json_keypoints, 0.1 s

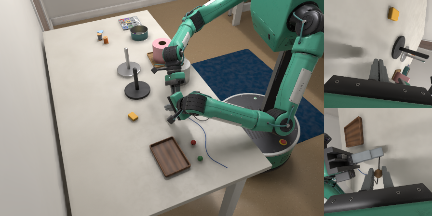R 635 256 845, 7 69 -72, 30 -70 -64, 20. L 679 275 832, 39 -65 -65, 31 -57 76, 1. Camera 835 1085 1676, -11 -69 -72, -98 19 -3
{"right": {"points": [626.8, 173.3, 931.6, 628.8, 270.1, 857.9, 641.1, 241.6, 832.0]}, "left": {"points": [632.2, 353.7, 909.8, 682.0, 269.4, 839.6, 675.5, 281.4, 823.7]}}

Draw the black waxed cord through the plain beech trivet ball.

{"right": {"points": [627.2, 173.4, 931.4, 632.3, 263.0, 851.1, 638.4, 249.0, 838.3]}, "left": {"points": [661.3, 369.3, 917.5, 712.1, 291.1, 841.3, 706.6, 304.0, 827.0]}}
